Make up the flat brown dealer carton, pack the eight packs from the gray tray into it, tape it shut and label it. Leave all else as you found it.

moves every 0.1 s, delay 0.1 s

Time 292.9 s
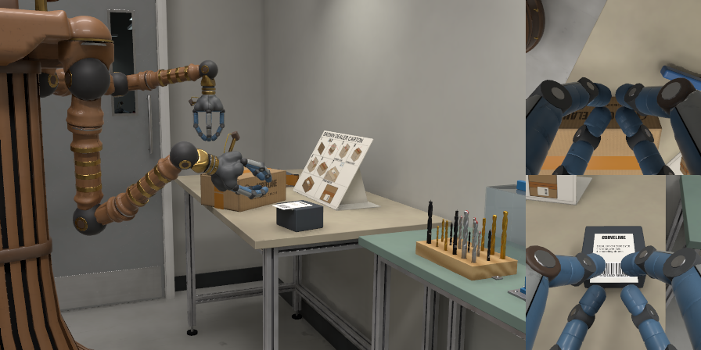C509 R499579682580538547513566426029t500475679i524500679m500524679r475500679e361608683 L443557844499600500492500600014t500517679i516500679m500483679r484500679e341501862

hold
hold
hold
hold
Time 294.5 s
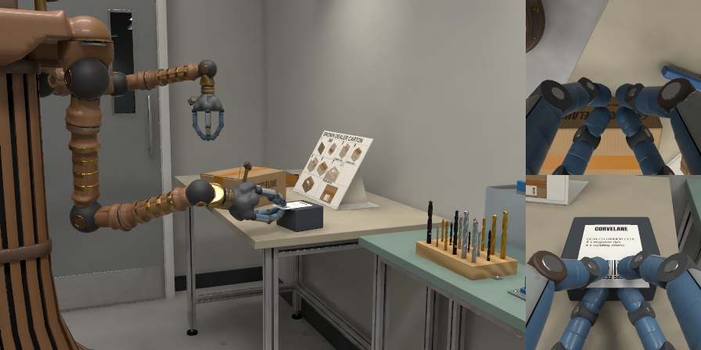C509 R512600689583526549520568430018t500481679i518500679m500519680r481500679e358607687 L442557844500600500492500600014t500517679i516500679m500483679r484500679e340501863

Rt500505500i493500499m500493499r506500499
Rt500505500i493500499m500493499r506500499
Rt500506500i498500499m500498499r506500500
Rt500503498i495500497m500495497r504500498
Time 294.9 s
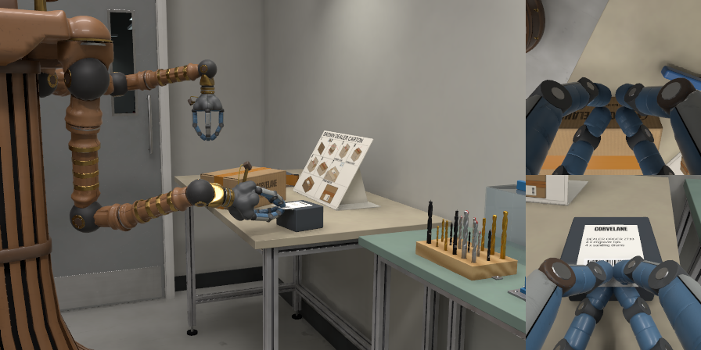C509 R512600689583526549520568430006t500487680i513500680m500513680r487500679e358606687 L442557844500600500492500600014t500517679i516500679m500483679r484500679e340501863

Rt500505496i491500494m500490494r508500494
Rt500506495i489500494m500488493r509500493
Rt500506496
R498497499m500490495 Lt500497500i498500500m500503500r503500500
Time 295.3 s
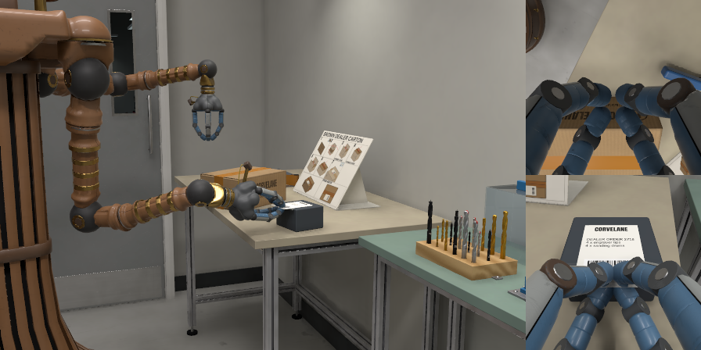C509 R512600689583526549520568430004t500488679i511500679m500511679r488500679e358606687 L442557844500600500492500600014t500517679i516500679m500483679r484500679e340501863

R492489497 Lt500498499i497500498m500504498r504500498
R485480497 L500499499500500499500t500492495i487500493m500513493r513500493
R480474504499499501500 L500500498499500498500t500499499i499500499m500502499r502500499
R481473515498498502500m501491495 L500501498498500498500t500494497i491500495m500510495r510500495
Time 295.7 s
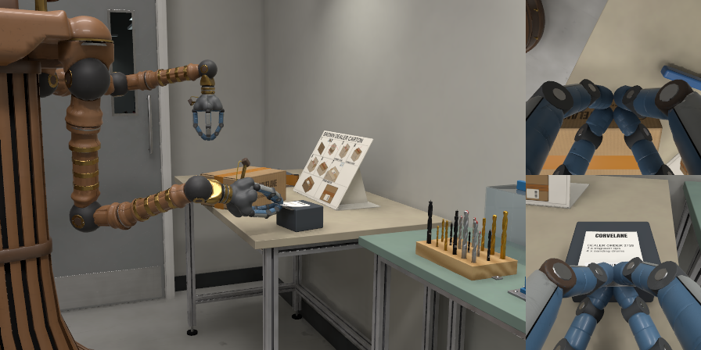C509 R509596689583526549520568430003t500489678i511500679m500511679r488500678e356606688 L442557844500600500492500600006t500513677i512500677m500488677r488500677e340501863

R482475527497497503500e497498504 L501501499498500498500t500499500i499500500m500502499r502500499
R483477535497497504500r508500496e498499504 L503502499498500498500i499500500r501500499
R484478543496496505500 L503502498498500497500
R484479547496496505500 L502501497498500497500t500499500m500502499
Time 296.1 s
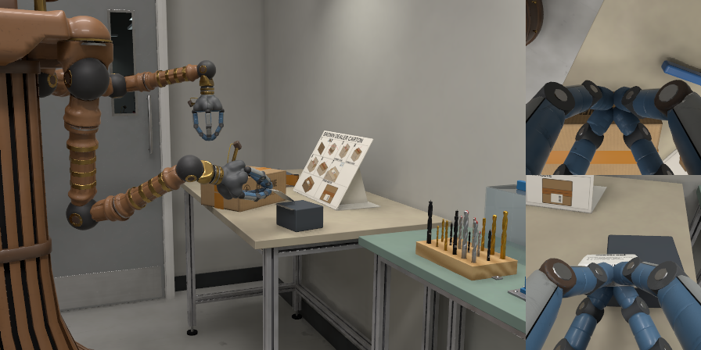C509 R501585700580532550519566427003t500489678i511500679m500511679r488500678e354605691 L443558844503600497492503600005t500513677i512500677m500488677r488501677e339503863

R484480548496496505500e508502493 L502501497498500497500
R484481548496496505500e515503489 L502501497498500497500
R485481549496495505500e524506481 L502502497498500497500
R485482547496495505500 L503502497498500498500
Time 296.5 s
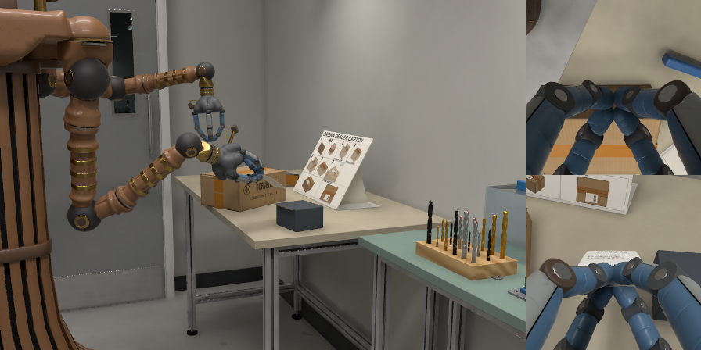C509 R494577721574542552518563424003t500489678i511500679m500511679r488500679e356606688 L445558843507600494492507599006t500513678i512500677m500488677r488500677e338506863

R488486536497496504500 L502501497499500498500
R491491525498497503500 L502500497499500498500
R493492521499497502500
R493493520499497502500 L500500499499500499500
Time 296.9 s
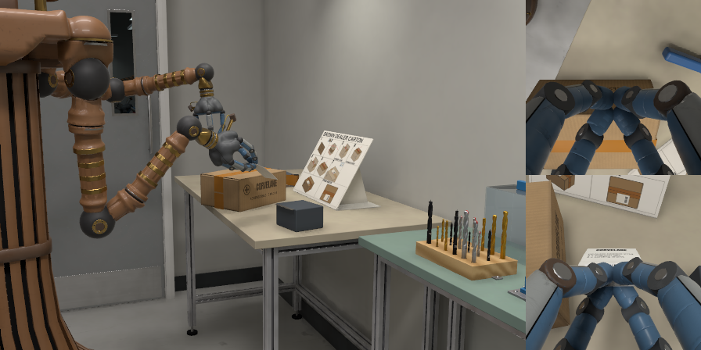C509 R489571739569549553518559422003t500489678i511500679m500511679r488500679e370609676 L446560842510599491492510599006t500513678i512500677m500488677r488500677e337508864

R492493521498498502500 L501500499499500499500
R492492523498498503500 L501500498499500499500
R492492525498497503500 L501500498499500498500
R492491526499496503500 L501501498499500498500
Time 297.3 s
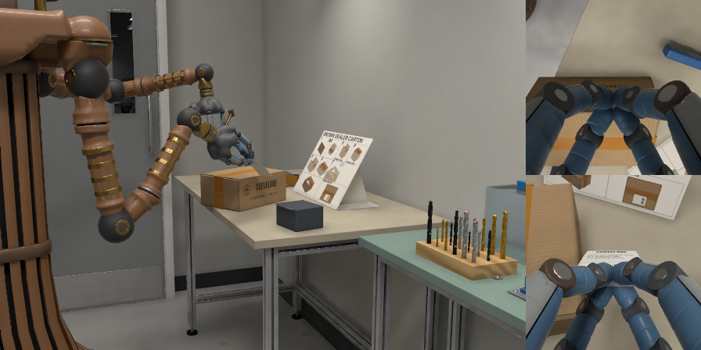C509 R486568749566553553518558420003t500489678i511500679m500511679r488500679e391608661 L446560842512599490492511599006t500513678i512500677m500488677r488500677e337509864

R490491530498496503500 L501501498499500499500
R488491536497496503500 L501501498498500498500
R487491541497496504500e555476515 L501501498498500498500
R485493546497496505500e553473523 L501501499498500498500
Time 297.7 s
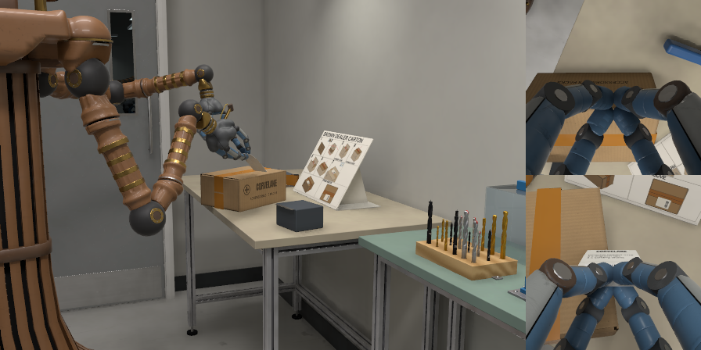C509 R482565763561558554519555419003t500489678i511500679m500511679r488500679e415600658 L448561841514598488493513599006t500513678i512500677m500488677r488500677e336511864

R484494549497495505500e546473530 L502501498498500497500
R484497549497495505500e537475534 L502502498498500497500
R484500547497495505500e525479536 L502502497498500497500
R486503541497496504500m502491495e506490536 L502501497498500497500
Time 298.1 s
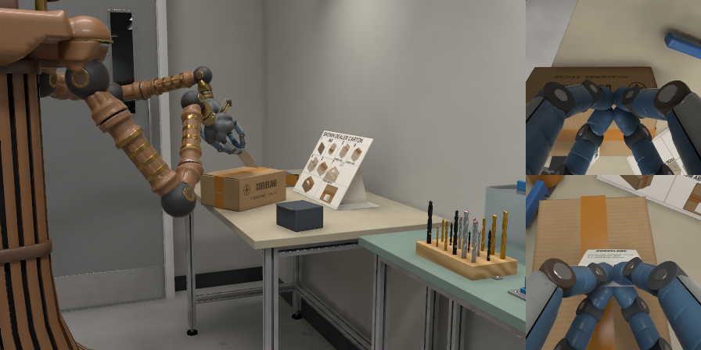C509 R475563784553566554520552417003t500489678i511500679m500511679r488500679e436588671 L449562841518597485493517598006t500513678i512500677m500488677r488500677e334513864

R488507532498496503500e489502533 L502501497498500497500
R489513520499497502500e480511521 L504502496498500497500
R491516509e476515511 L507503492498500497500
R493518499e472518502 L514505486497500496500
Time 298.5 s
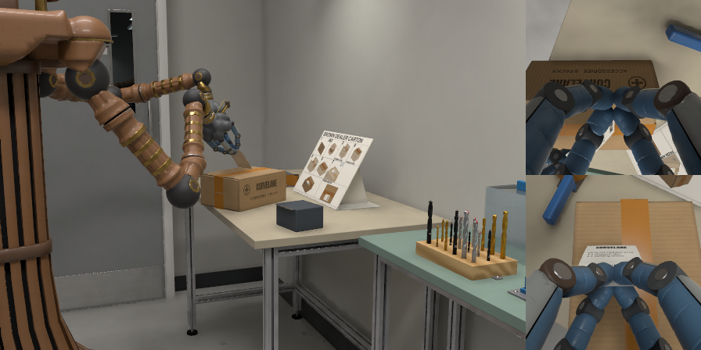C509 R470567800546571553521550416003t500489678i511500679m500511679r488500678e435587685 L450563840522596482494520598006t500513678i512500677m500488677r488500677e333516864

R495520493e474517494 L520508480497500496500
R495519492e479514491 L526511473496500496500
R495516492e483511491 L530513468496500495500
R495513493500500500500e486508493 L532516466497500495500
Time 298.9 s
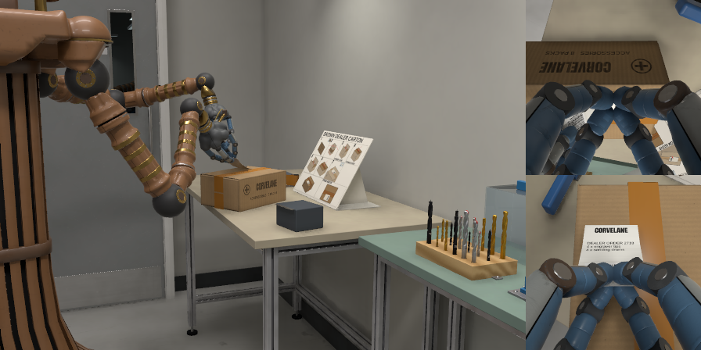C509 R467575799546571554521550416003t500489678i511500679m500511679r488500678e424594684 L459566832527593476495526597006t500513678i512500677m500488677r488501677e339521861

R496510495 L530517466497500495500
Ri490500494 L525519469e520513486
L519519476499499497500e516512488
R500499499 L512518483e511510491
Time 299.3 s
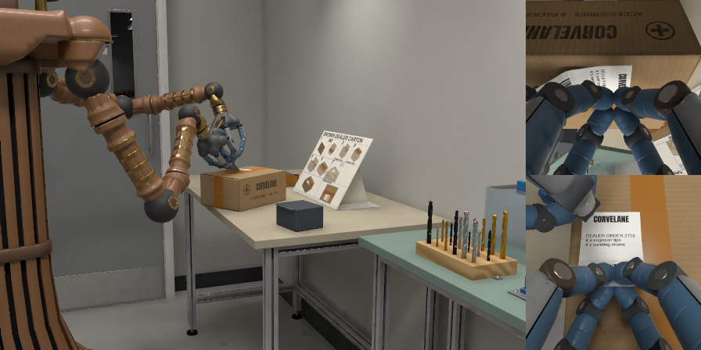C509 R466580797546571554521550416003t500489678i511500679m500511679r488500678e419597681 L472574818532591472497530595006t500513678i512500677m500488677r488500677e348527855

Rt500504498i493500496m501494496r505500497 L506517489500500499500e507509493
Rt500501499i498500499m500498499r502500499 L501514495
Rt500499500i501500500m500501500r499500500 L499512497
Rt500499500i501500500m500501500r499500500
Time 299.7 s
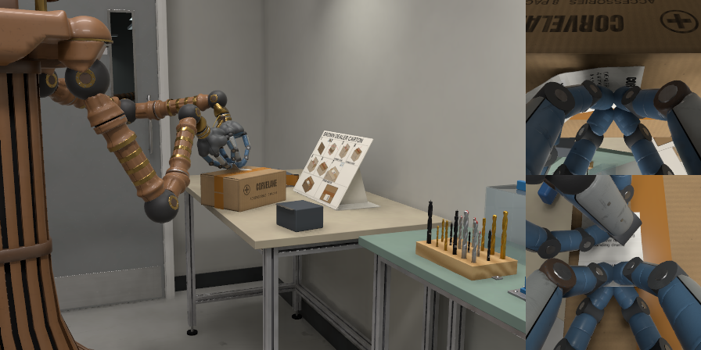C509 R466579797546571554521550416004t500488678i511500679m500511679r488500679e419597681 L476582813533590472497531595006t500513678i512500677m500488677r488500677e351531852

Rt500498500i502500500m500502500r498500500 L499504498t500497499i494500497m500507497r507500497
Rt500498500i502500500m500503500r498500500 Lt500491495i485500491m500516490r516500491
Rt500494500i507500500m500509500r494500500 Lt500486491i477500485m500524484r523500485
Rt500492500i509500500m501513500r492500500 Lt500487492i479500486m500522485
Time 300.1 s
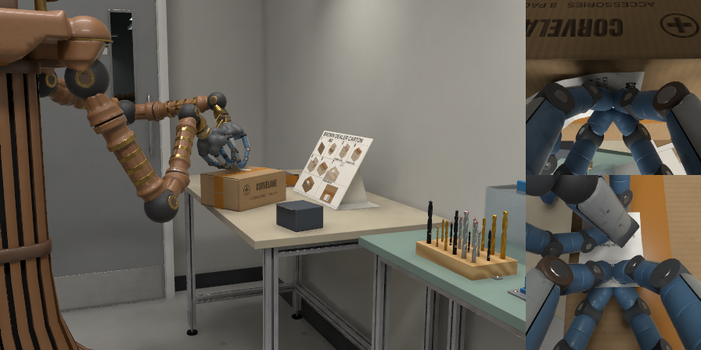C509 R466579797546571554521550416007t500486679i513500679m500513679r486500679e419597681 L476583813534590472497531595002t500510676i511500677m500489677r489500677e351531852

Rm501514500 Lt500489493i481500487m500520486r520500487
Rm501511500r496500500 Li481500488m500520487
Lt500504503i503501502m500498502r497501502
Lt500500501i496501498m500505497r504501498
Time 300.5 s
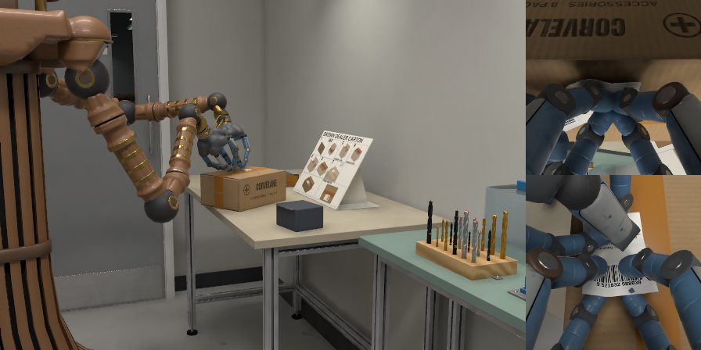C509 R466580797546571554521550416028t500478679i522500679m500526678r478500679e419597681 L476583812534590472498531595000t500509676i510499676m500490677r490499676e351532852

Rm500501501 Lt500494496i487501492m500515491r514501492
R498499497m500499501 Lt500490494i482501489m500520488r519501488
R497499496m500498501 Lt500492495i484501490m500518489r517501490
R495499494m500495500 Lm500517490
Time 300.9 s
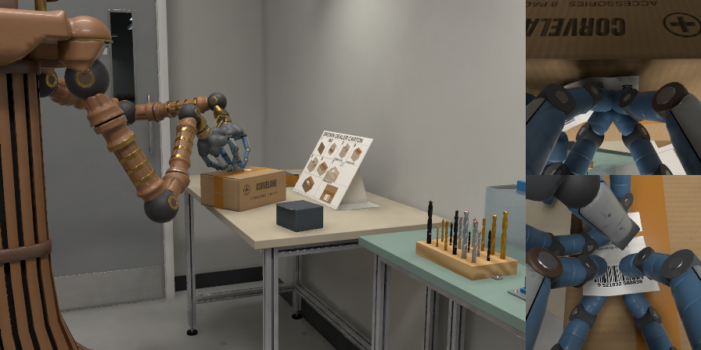C509 R466579797546571554521550416031t500478679i522500679m500528679r477500679e418597681 L476583812534590472498531595000t500509676i511499676m500489677r490499677e351532852

R492499490 Lt500504503i503501503m500498502r498501502
R489499486 Lt500502501i500501500m500502499r501501499
R489498483 Lt500497498i492501495m500510494r509501494
R493497479m500499500 Lt500493496i487501492m500516490r515501491
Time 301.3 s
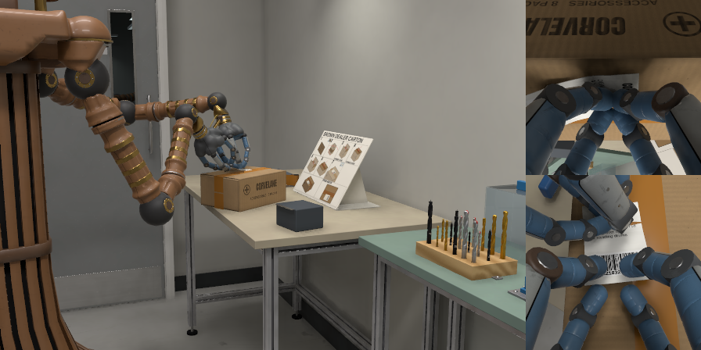C509 R463579793546570554521550416026t500478679i522500679m500524679r477500679e414599680 L476583812534590472498531595003t500510677i512499678m500488679r488499678e351531852

R501496474
R509494470e495503488 Lt500492496i485501491m500517490r516500491
R520490467
R529486467t500495500i505500500m500504500r495500500 Lt500493496i486501492m500516491
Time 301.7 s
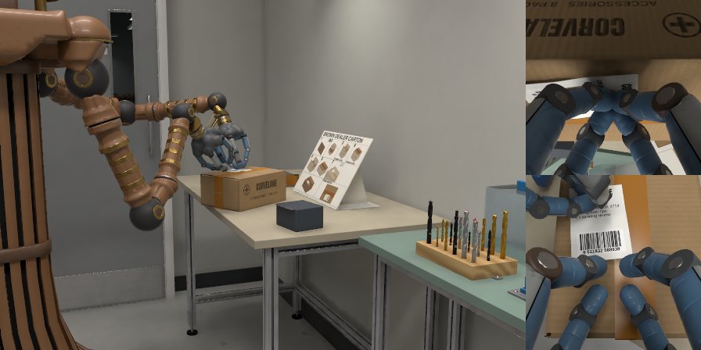C509 R463577782546570554521550416026t500478679i522500679m500523679r477500679e408603675 L476583812534590472498531595000t500509676i511499677m500489677r489499677e351532852

R536484468t500489500i510500500m500510500r490500500 Li487501493m500514492r514501492
R540482471t500485500i515500500m500515500r485500500e529489488 L499499498502500503500t500494497i488501493r513501492
R541481474t500488500i513500500m500513500r487500500e534486488 L498492495507500508500t500499499i494501496m500507495r507501495
R540481478e532485490 L498486491511500513500t500504501i502501500m500498499r498500499
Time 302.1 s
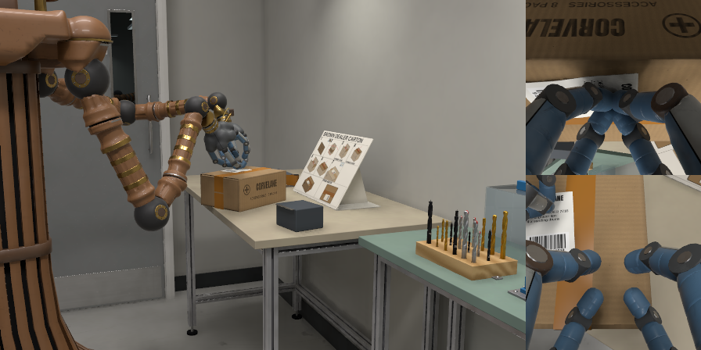C509 R478571768546570554522550416045t500467679i531500679m500531679r469500679e415600670 L476583812532591473497530595001t500509676i511499677m500489678r489500677e352531851

R534484482e527486492 L498485488513500515500t500506502i505500502m500494501r494500501
R526487485 L497489487512500514500t500505502i505500502
R517491490 L495495488511500513500
R509493495 L494500490509500511500r499500501
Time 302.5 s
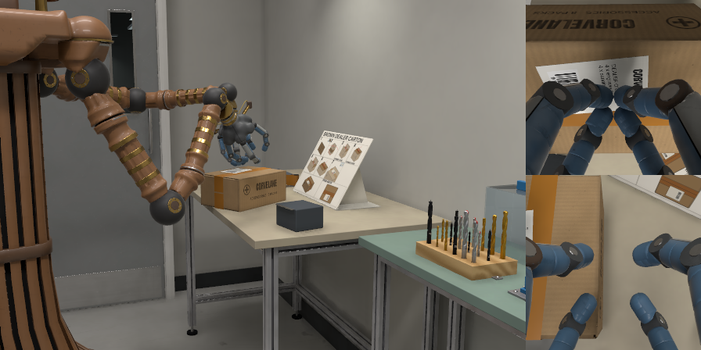C509 R493564760546571554521550416059t500461679i539500679m500539679r461500679e427595666 L475579808513598489493512599011t500515678i515500678m500485678r484500678e365517846

R503497498 L495505492507500508500
L496509494505500505500
L496512496
L497512498
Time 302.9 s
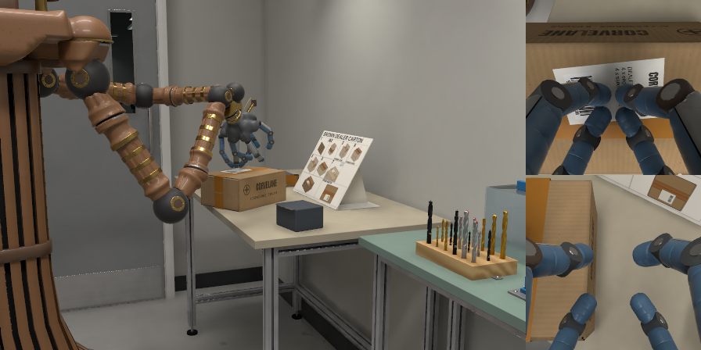C509 R496563759546571554521550416059t500461679i539500679m500539679r460500679e428593665 L473581805501600500492501600013t500516679i517500679m500484679r483500679e373513840

hold
R498499500 L496500498
L492492493t500501500e501495501
L489486489
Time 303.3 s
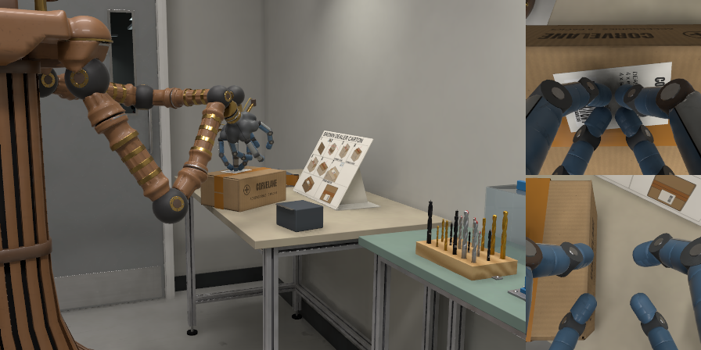C509 R496563758546571554521550416059t500461679i539500679m500539679r460500679e428593665 L472583804501600500492500600013t500516679i516500679m500484679r484500679e373515839

L488487487
L488495487
L490503490500500501500
L492508492
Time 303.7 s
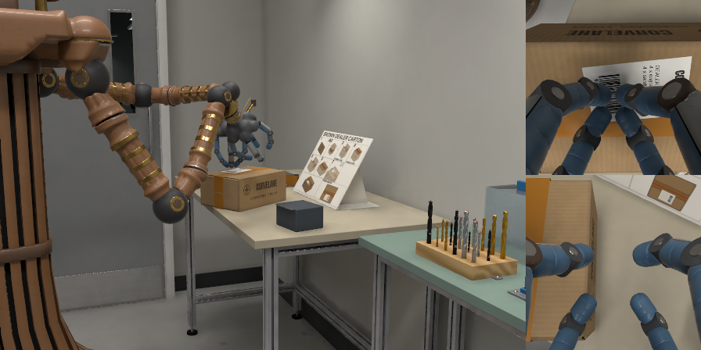C509 R496563758546571554521550416059t500461679i539500679m500539679r460500679e428593665 L468579799501600500492500600014t500517679i517500679m500484679r483500679e372513841

L495512495
L497511498
L498505500
L496498502
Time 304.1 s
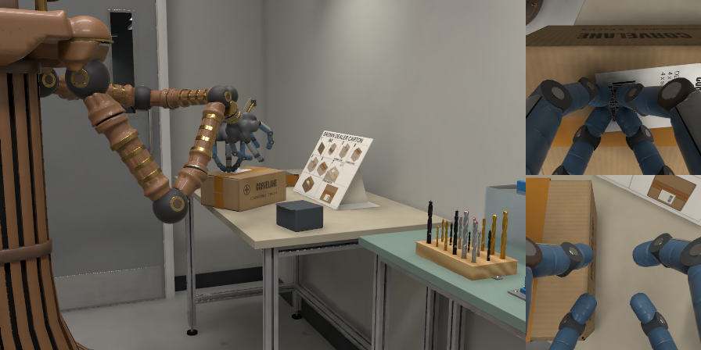C509 R496563759546571554521550416059t500461679i539500679m500539679r460500679e428593665 L466583797500600500492500600014t500517679i516500679m500484678r484500679e371516841

L490486506e494492507
L483473512t500505500i505500500m500495500r494500500e487485514
L476467518t500510500i511500500m500489500r489500500
L470468523t500515500i515500500m500484500r485500500
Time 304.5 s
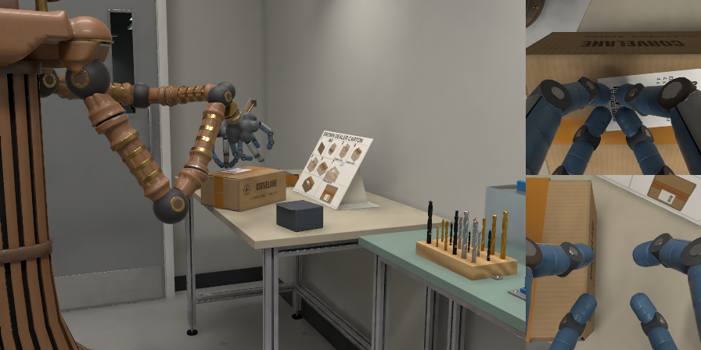C509 R496563759546571554521550416059t500461679i539500679m500539679r460500679e428594665 L463578799500600501492499600016t500518679i518500679m500483679r482500679e368512845

L466469527t500517500i518500500m500482500r483500500
L464470529t500513500i514500500m500486500r486500500e466488523
L463471530e467486521
L469476525m500496501e473488516
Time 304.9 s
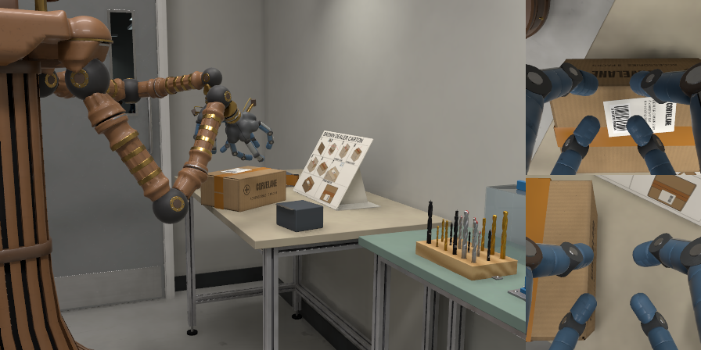C509 R496563759546571554521550416059t500461679i539500679m500539679r460500679e428593665 L449565811501600500492500600054t500537678i536500678m500464678r464500678e354507855

L483487513
hold
hold
hold
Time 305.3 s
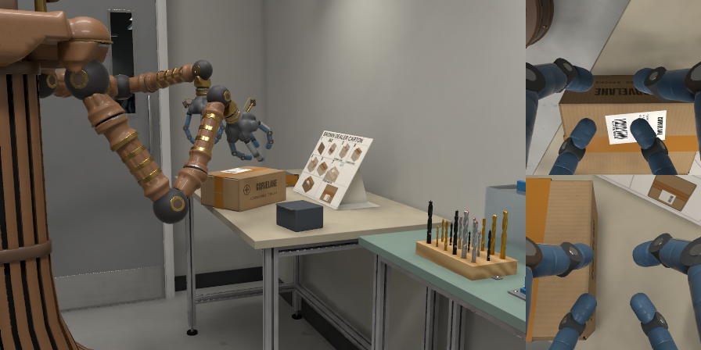C509 R496563759546571554521550416059t500460679i539500679m500539679r460500679e429594665 L440558818501600500492500600060t500540679i540500679m500460679r460500679e346504860

hold
hold
hold
hold
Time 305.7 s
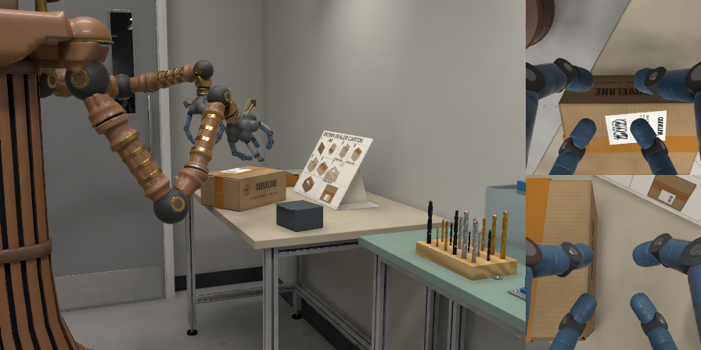C509 R496563759546571554521550416059t500460679i539500679m500539679r460500679e429594665 L441558817500600500492500600060t500540679i540500679m500460679r460500679e347504860

hold
hold
hold
hold
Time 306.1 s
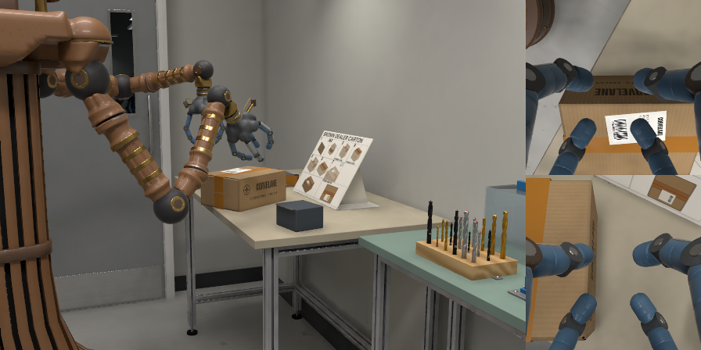C509 R496563759546571554521550416059t500460679i539500679m500539679r460500679e429594665 L441558817500600500492500600060t500540679i540500679m500460679r460500679e347504860

hold
hold
hold
hold
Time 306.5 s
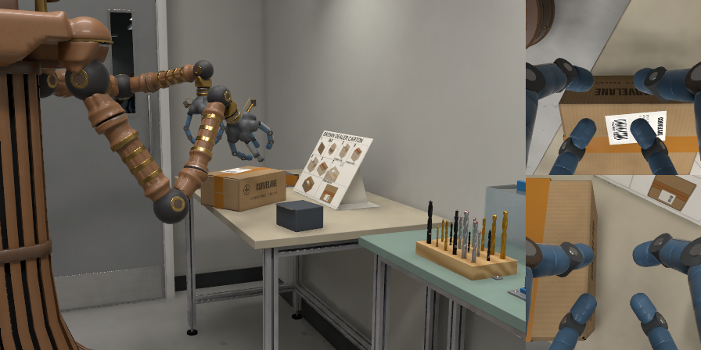C509 R496563759546571554521550416059t500460679i539500679m500539679r460500679e429594665 L441558817500600500492500600060t500540679i540500679m500460679r460500679e347504860

done
